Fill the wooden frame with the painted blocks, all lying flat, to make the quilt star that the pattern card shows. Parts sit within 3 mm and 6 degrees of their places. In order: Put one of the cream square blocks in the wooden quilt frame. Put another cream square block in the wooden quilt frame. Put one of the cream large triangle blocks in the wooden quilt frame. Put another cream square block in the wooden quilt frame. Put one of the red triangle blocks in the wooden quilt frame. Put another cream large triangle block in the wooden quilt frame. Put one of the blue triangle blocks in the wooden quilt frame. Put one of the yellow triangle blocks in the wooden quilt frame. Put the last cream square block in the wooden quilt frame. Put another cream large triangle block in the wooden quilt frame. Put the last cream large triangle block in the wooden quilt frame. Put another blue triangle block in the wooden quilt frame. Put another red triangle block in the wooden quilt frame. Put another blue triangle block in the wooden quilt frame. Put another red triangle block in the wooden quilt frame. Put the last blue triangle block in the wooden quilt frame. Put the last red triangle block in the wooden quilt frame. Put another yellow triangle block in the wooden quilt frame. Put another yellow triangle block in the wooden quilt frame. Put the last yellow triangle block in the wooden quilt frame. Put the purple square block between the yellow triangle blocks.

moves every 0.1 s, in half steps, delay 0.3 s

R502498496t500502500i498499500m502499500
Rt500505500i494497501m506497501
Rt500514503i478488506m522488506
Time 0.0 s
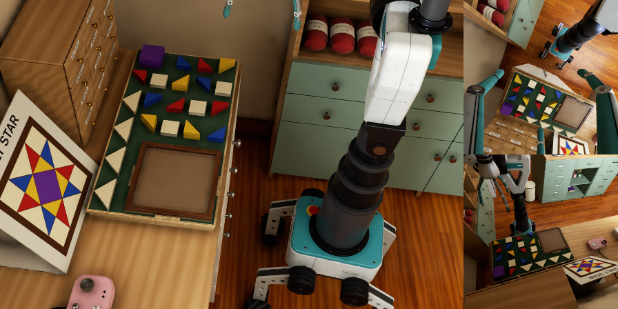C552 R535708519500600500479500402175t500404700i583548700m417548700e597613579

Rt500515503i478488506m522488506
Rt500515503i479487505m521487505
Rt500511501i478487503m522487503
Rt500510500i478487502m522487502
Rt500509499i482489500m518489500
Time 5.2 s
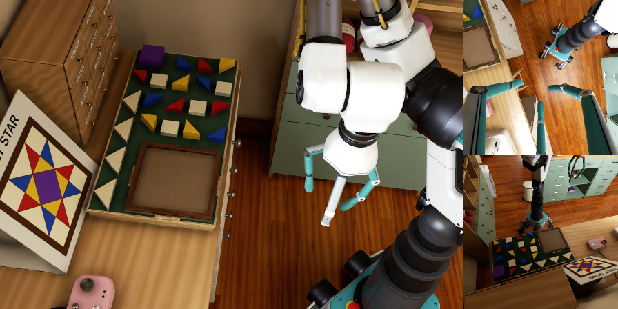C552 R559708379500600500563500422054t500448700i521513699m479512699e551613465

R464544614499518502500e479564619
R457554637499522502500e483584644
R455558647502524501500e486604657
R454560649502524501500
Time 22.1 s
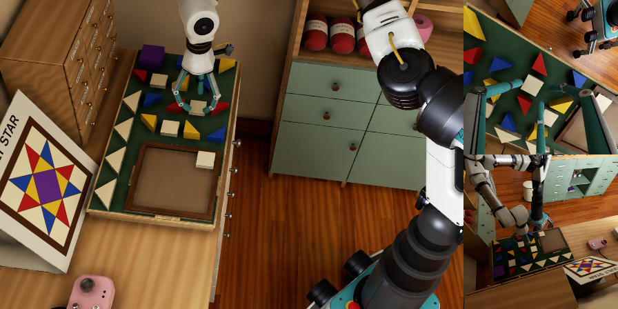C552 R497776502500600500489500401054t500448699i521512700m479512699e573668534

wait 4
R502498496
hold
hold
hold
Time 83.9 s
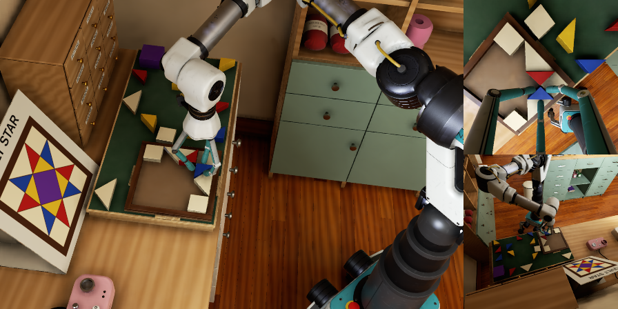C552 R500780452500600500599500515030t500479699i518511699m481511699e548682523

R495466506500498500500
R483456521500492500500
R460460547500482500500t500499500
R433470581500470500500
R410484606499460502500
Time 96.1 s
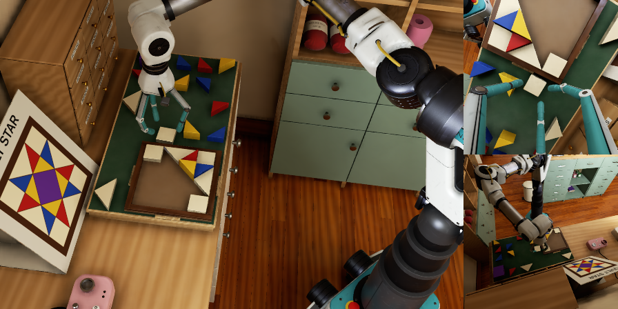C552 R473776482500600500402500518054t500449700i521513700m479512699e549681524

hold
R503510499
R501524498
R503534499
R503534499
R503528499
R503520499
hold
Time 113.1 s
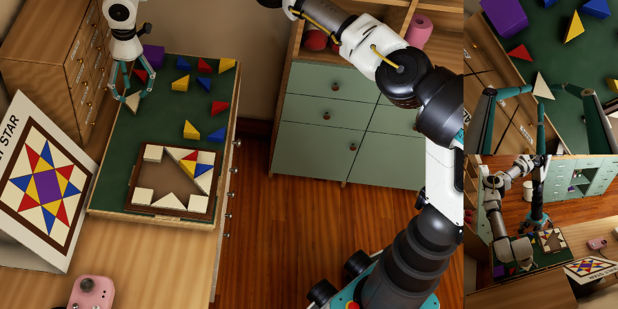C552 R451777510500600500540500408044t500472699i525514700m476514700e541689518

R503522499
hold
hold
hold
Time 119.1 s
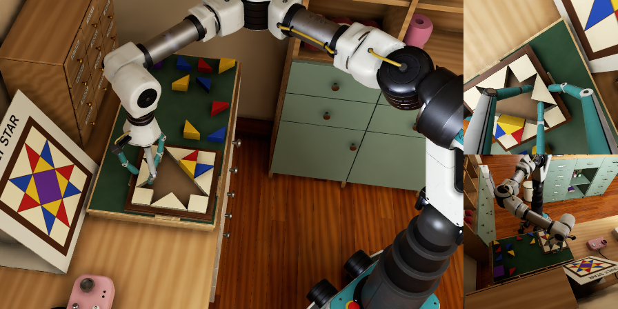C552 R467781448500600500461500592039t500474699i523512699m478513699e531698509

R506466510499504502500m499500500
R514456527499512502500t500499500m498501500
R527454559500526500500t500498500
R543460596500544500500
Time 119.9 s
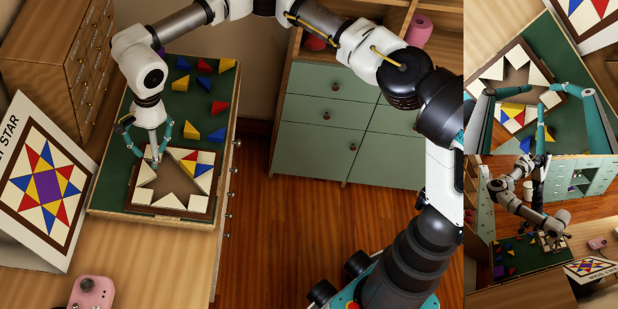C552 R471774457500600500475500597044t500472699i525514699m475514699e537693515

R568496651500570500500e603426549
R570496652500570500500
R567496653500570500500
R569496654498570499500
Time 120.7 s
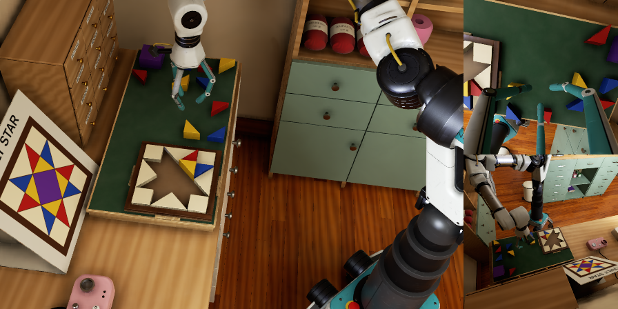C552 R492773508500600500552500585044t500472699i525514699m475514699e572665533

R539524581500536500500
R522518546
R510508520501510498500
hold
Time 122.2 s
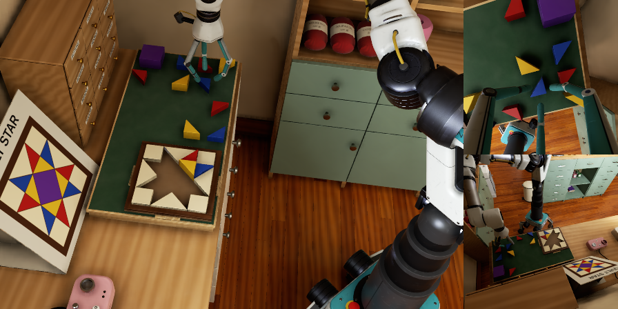C552 R502776530501600500578500563044t500472699i525514699m475514699e582662535

R501518498
R501524498
R503526499i498499500m502499500
R503520499t500505499i493496498m507496498
R501516498t500499500i499500500m500499500
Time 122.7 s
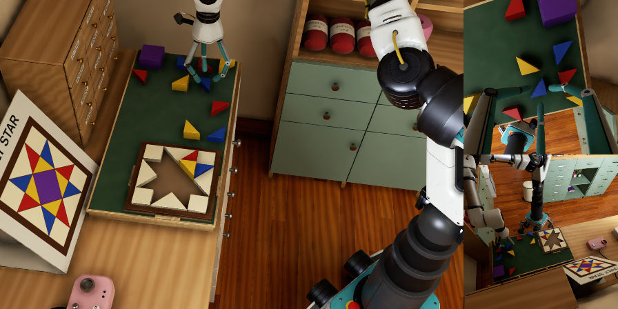C552 R502777530501600500578500563038t500475699i522513699m478513699e582663535

Rt500503500i495497499m505497499
Rt500499501i503502501m497502501
Ri502501501m498501501
hold
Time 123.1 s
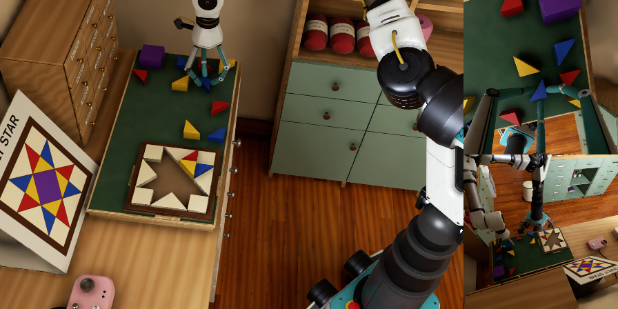C552 R502781530501600500578500563028t500478698i517510698m483510698e580664535

hold
Rt500502500i498499500m502499500
Rt500504500i496498500m504498500
Rt500504500
Rt500501500i499500500m501500500
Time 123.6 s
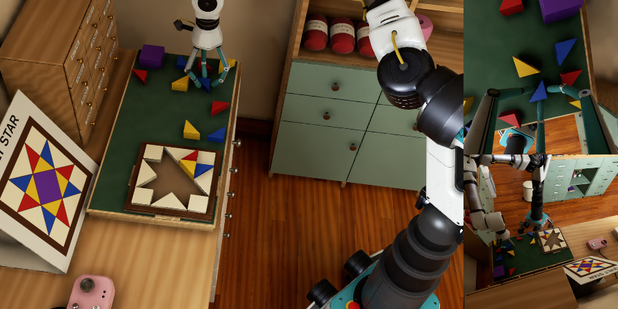C552 R502782530501600500578500563033t500477699i520511699m480511699e580664535

Rt500505499i494497498m506497498
Rt500508497i490494496m511494496
R503494499i490494497
R503476499t500507498m509494497
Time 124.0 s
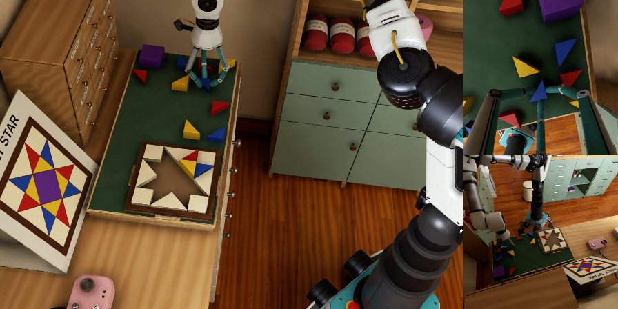C552 R502782530501600500578500563026t500481699i517510699m483510699e580664535

R502456496
R500444480
R498446457e504490497
R493456417e489492495
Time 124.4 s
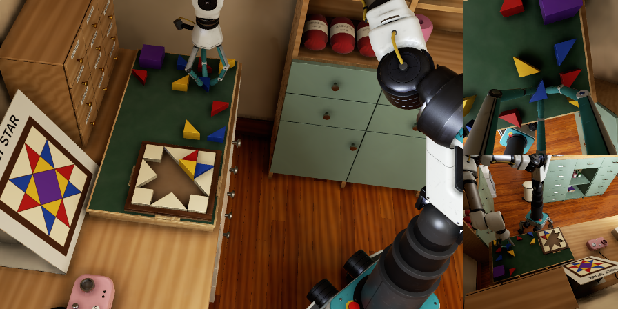C552 R501781530500600500578500563022t500482698i515509699m485509699e580664535

R488466381e471496491
R485474354500500500500e455498488
R486480343e443504484
R486482338e433510482
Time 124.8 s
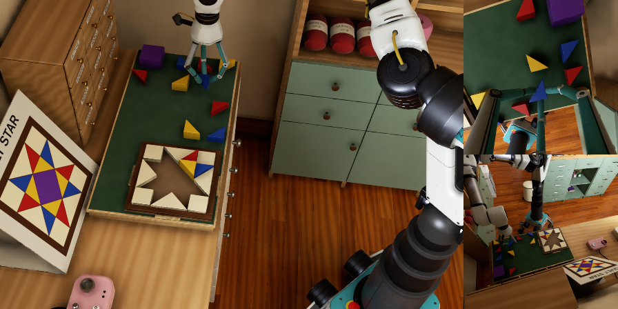C552 R501773522500600500578500563022t500482699i515509699m485509699e582661534

R486486338e425520480
R486486338e421534480
R486488338e415546478
R486490338e410558475
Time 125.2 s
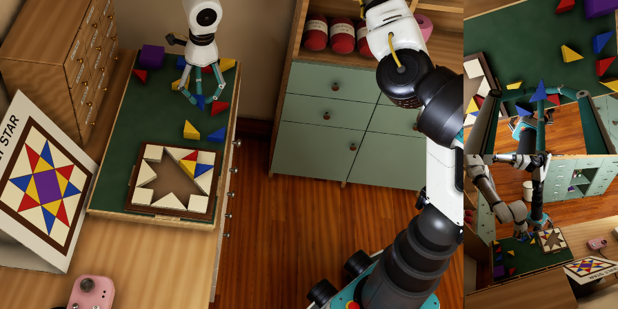C552 R498770498500600500578500562022t500482699i515509699m485509699e575660532

R486494338e404572470
R487496339
R487496339
R487496339
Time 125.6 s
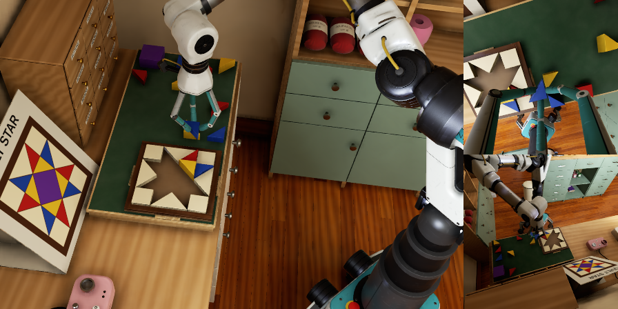C552 R495769470500600500578500563022t500482699i515509699m485509699e558669527

R486498343
R489510364
R490522394
R497520432
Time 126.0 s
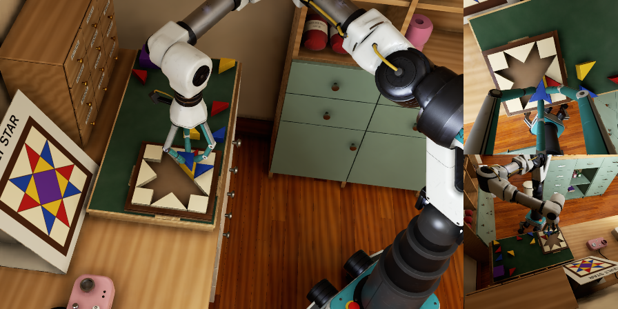C552 R493769448500600500578500563022t500482699i515509699m485509699e545681522

hold
hold
Ri491494497
hold
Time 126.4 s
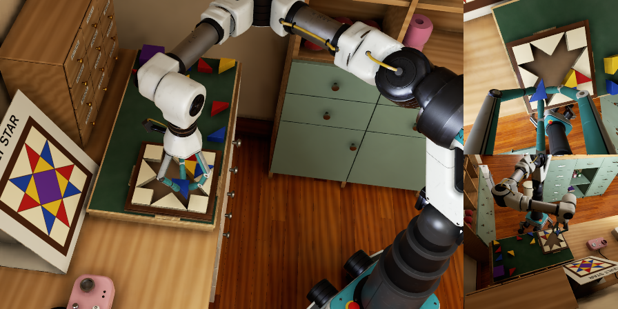C552 R491772432501600500578499562022t500482699i515509699m485509699e533697511

R503498499
hold
hold
R504498502
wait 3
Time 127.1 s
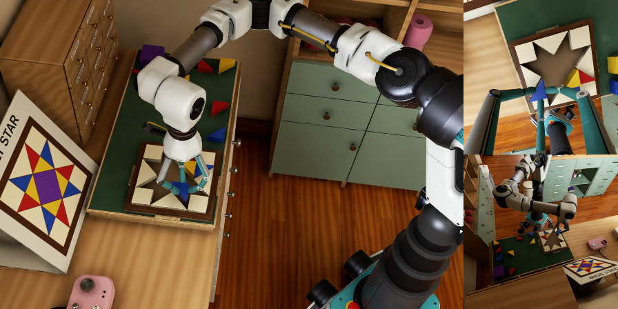C552 R491772431500600500578500562022t500482699i515509699m485509699e532698510

R504496500
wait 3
R503516499
R503532499
R502540501
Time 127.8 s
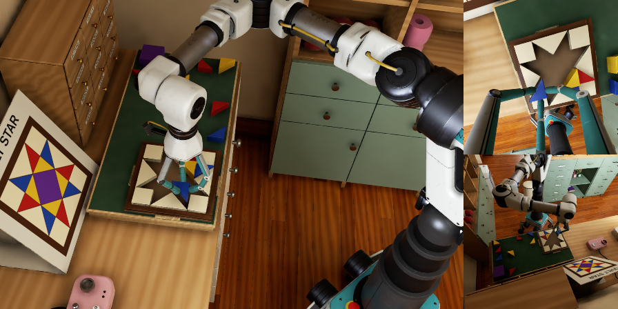C552 R491772431500600500578500562022t500482699i515509699m485509699e533698510

R502534501
R503524499
R504516495i492493497m508494497
R506510492
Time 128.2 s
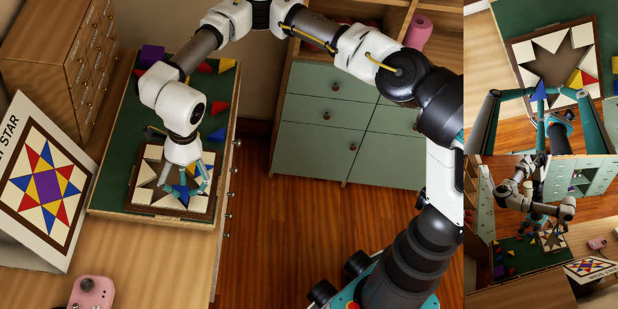C552 R491777432500600500578500562022t500482699i515509699m485509699e533699510

R506504492
R505500494
R504498495
hold
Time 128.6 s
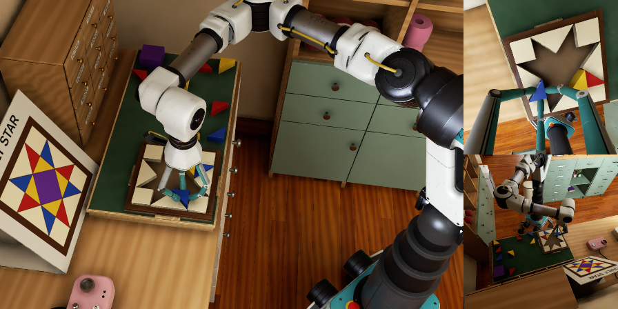C552 R491780431500600500578500562022t500482699i515508699m485509699e532700510

hold
hold
Rt500506499i493495498m506496499
Rt500502499i498498499m502499499
Rt500499500i501500500m499500500
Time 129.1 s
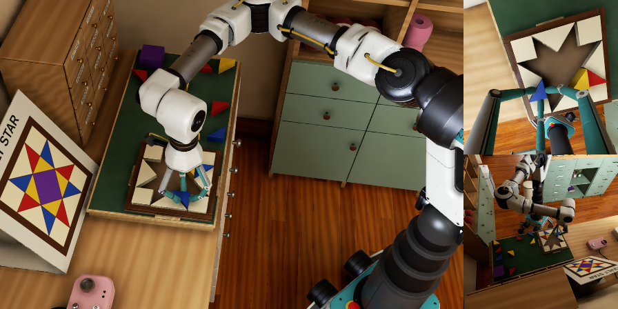C552 R491780430500600500578500562022t500482699i515508699m485508699e532700509

Ri501501500m499501500
Rt500498500i502501500m498501500
Rt500498500i502501500m498501500
Rt500498500
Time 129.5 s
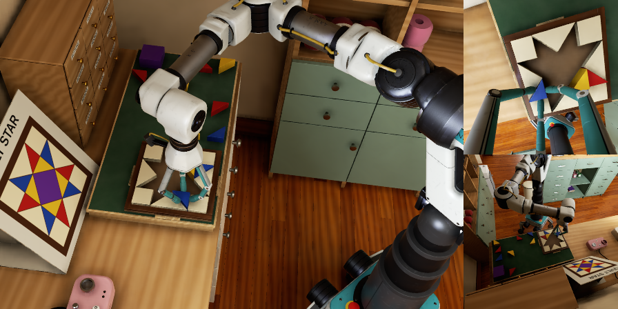C552 R491780430500600500578500562025t500481699i516509699m484509699e532700509

Ri502501500m498501500
R503496499t500499500
R503484499
R503470504t500499500i501501500m499501500
R508452519500504500500
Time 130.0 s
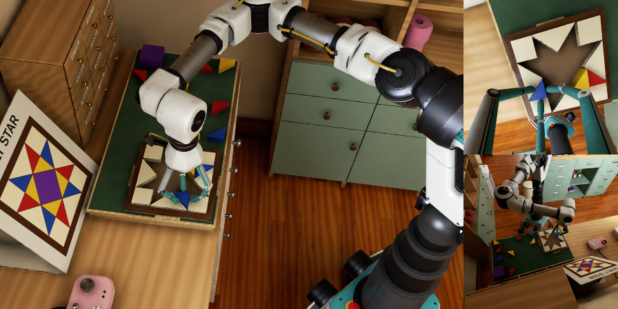C552 R491780430500600500578500562031t500478699i519511699m481511699e532700509

R514444544500510500500
R524454584500518500500
R532470624500524500500
R539486651500528500500e611360579
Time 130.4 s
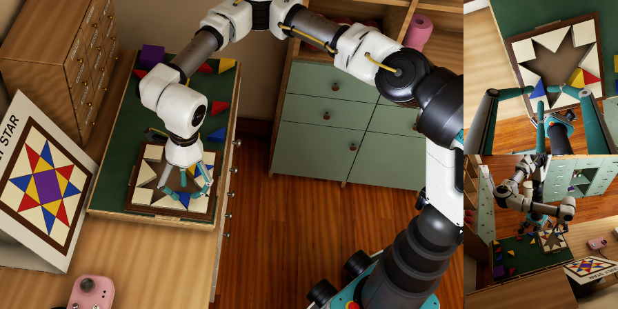C552 R492776432500600500579500562033t500477699i520511699m481512699e532699510

R542492664500532500500e620358565
R543494666500532500500e625372554
R542496668500534500500e624388543
R544498669500534500500e618408531
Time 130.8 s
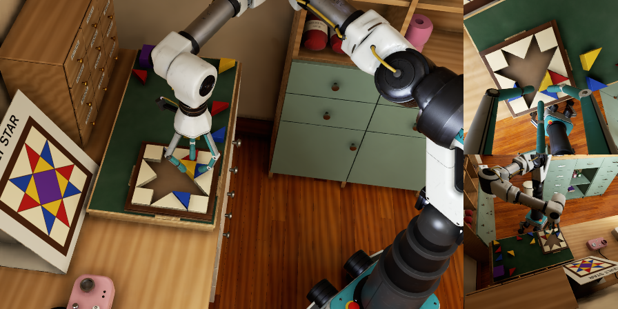C552 R496771450500600500586500552033t500477699i520511699m480512699e544682520

R544502669500534500500e613430527
R544504669500534500500
R544508665500532500500
R537520641500528500500
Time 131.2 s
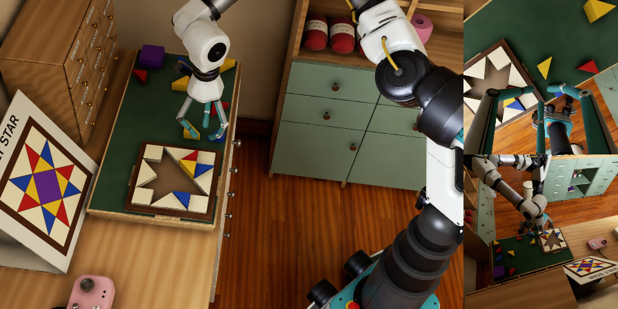C552 R503772480500600500594500533033t500477699i520511699m480512699e568660529

R531530612500520500500
R519528571500514500500
hold
hold
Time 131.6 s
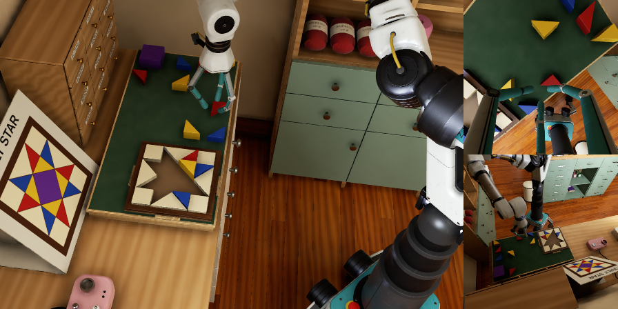C552 R509774503500600499598500518033t500477699i520511699m480512699e581655532

R504500502502500501500
R503498499
hold
R501500498
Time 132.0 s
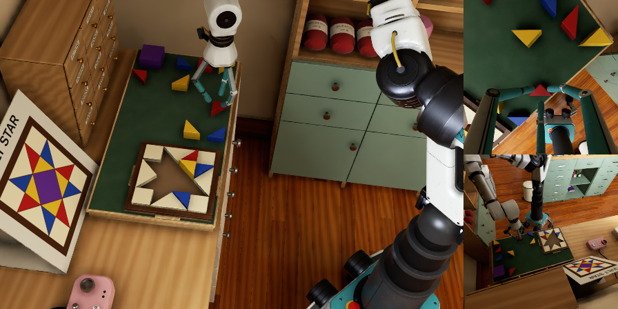C552 R510777508500600499599500515033t500477699i520511699m480512699e582655532

R502510496
R500522496
R502528496
R502526496
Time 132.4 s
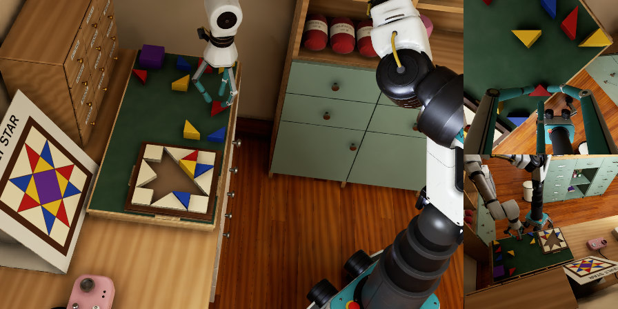C552 R510777508500600500599500515033t500477699i520511699m480512699e582655532

R501518498
hold
R501502498
hold
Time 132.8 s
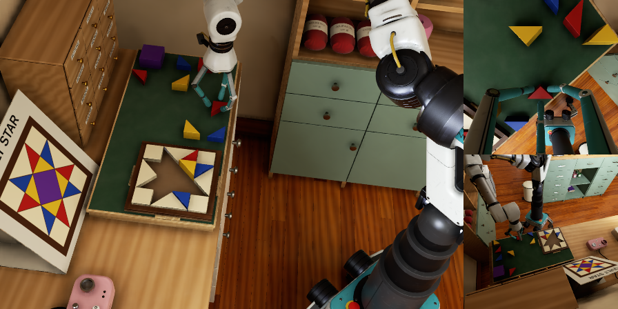C552 R510782508500600500599500515033t500477699i520511699m480512699e580657532

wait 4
R502496496
hold
hold
hold
Rt500502500i498499500m501499500
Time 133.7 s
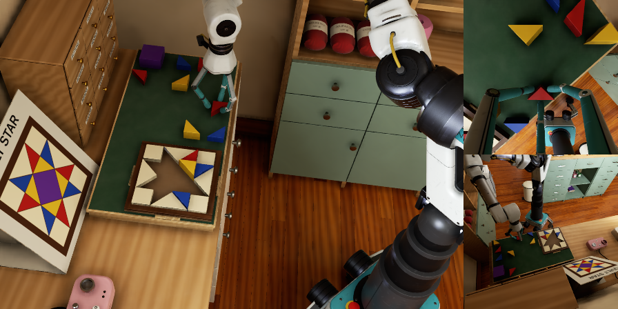C552 R510782507500600500599500515033t500477699i520511699m480512699e579657532

Rt500504500i496498500m503498500
hold
Rt500504500i496498500m503498500
Rt500501500i499499500m501499500
Rt500505499i494496498m506496498
R503494499i493496498
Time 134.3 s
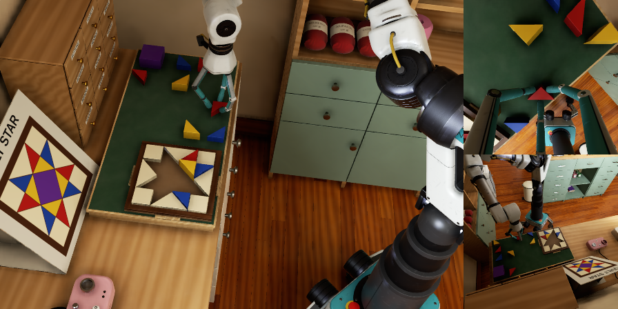C552 R510782507500600500599500515025t500482699i516509699m483510699e579657532

R503478499t500505499m507496498
R500456496e514496502
R494434480t500505498e512490499
R483426457i493497498m507496498e497492496
R464438417i493496498e460504490
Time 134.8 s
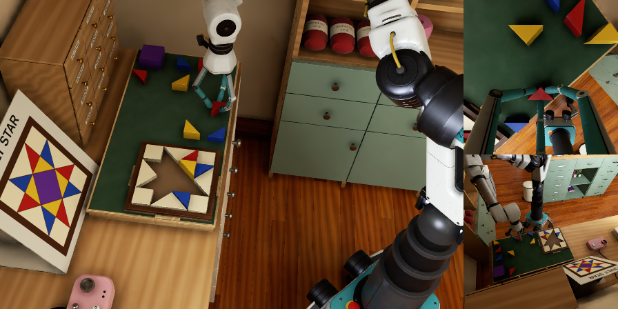C552 R510781507500600500599500515023t500483699i515509699m484509699e581656532

R446460380e423522486
R435478352t500505499m508496498
R429486341i492496498
R428490338m508495498
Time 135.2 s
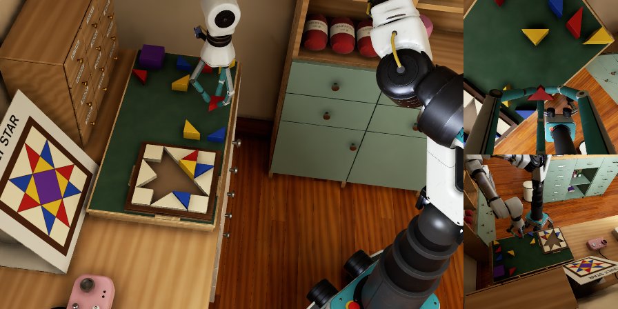C552 R506771500500600500599500515022t500483698i515509699m484509699e577655531

R429492336i492496497m508495497
R432496335
R432498335t500506498i491496497m509495497
R431498337
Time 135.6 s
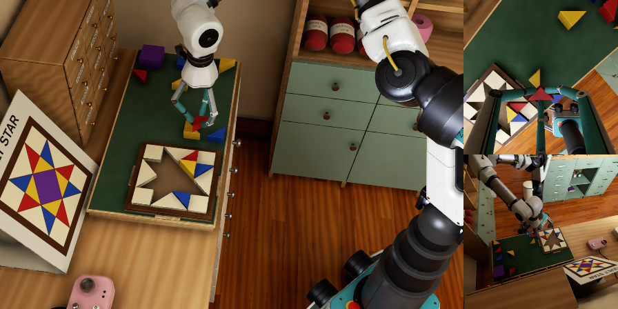C552 R495769476500600500599500515022t500483699i515509699m484509699e558665526

R431500341
R441516364i491495497m510495497e403658406
R456532391e428620413
R475530431
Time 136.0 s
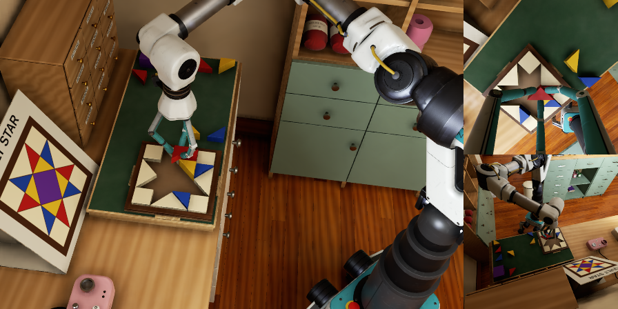C552 R485769453500600500599500516022t500483699i515509699m484509699e543682520

R489518462
hold
hold
hold
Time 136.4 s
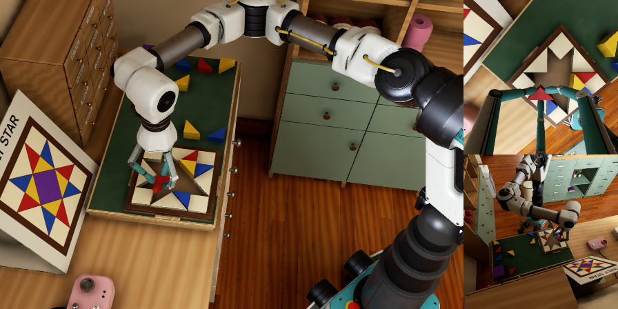C552 R476773435501600500599499515022t500483699i515508699m484509699e530704506

R503498499
hold
hold
R504498502
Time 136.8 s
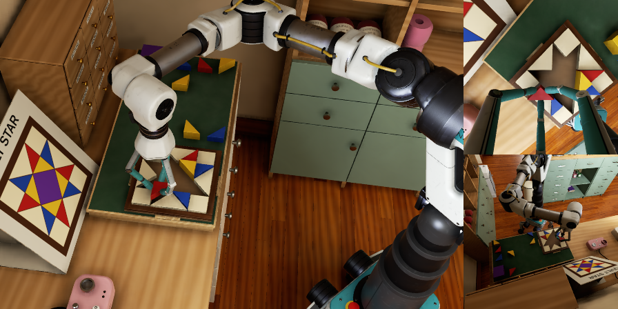C552 R476774433500600500599500515022t500483699i515508699m484509699e529705505

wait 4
R502500501500502500500
R502506501500504500500
R502516501
R502524501
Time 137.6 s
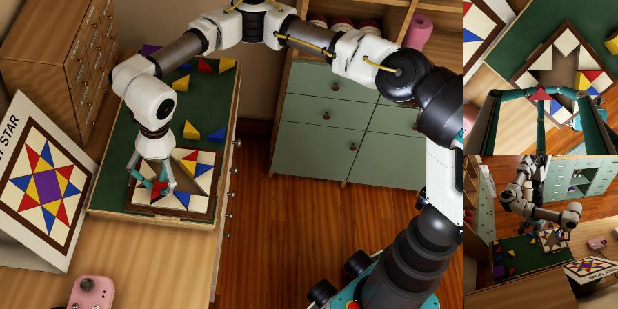C552 R476774433500600500599500515022t500483699i515508699m484509699e529705505

R503526499
R502524496
R501516494
R499508493
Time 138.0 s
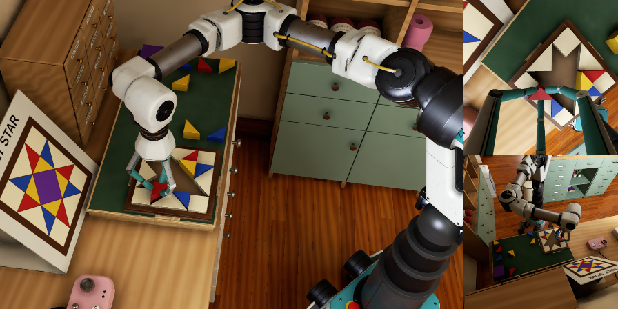C552 R476776433500600500599500514022t500483699i515508699m484509699e529705505

hold
hold
hold
Ri490496497m510494497
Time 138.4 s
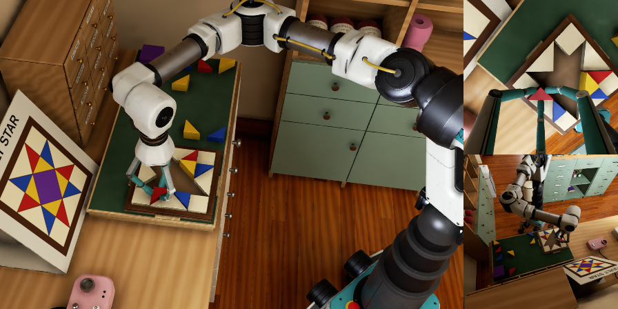C552 R475780433500600500599500513022t500483699i515508699m484509699e529707504

hold
hold
Rt500503499i495498498m505497498
Rt500499500i500499500m501500500
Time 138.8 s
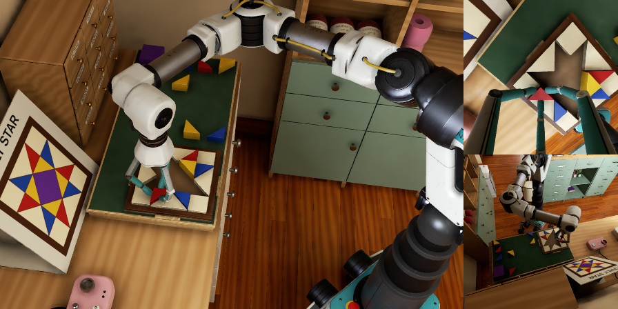C552 R475780432500600500599500513022t500483699i515509699m484509699e529707504

Ri501500500m499501500
Rt500498500i502501500m499501500
Rt500498500i502501500m498501500
Rt500498500i502501500m498501500
Rt500498500i502502500
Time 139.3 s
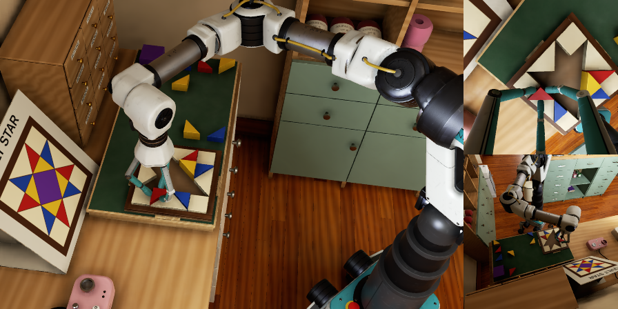C552 R475780432500600500599500513025t500482699i516509699m483510699e529707504

hold
R503490499i501501500
R503480499
R504466511500502500500i501500500
R504456529500504500500t500499500
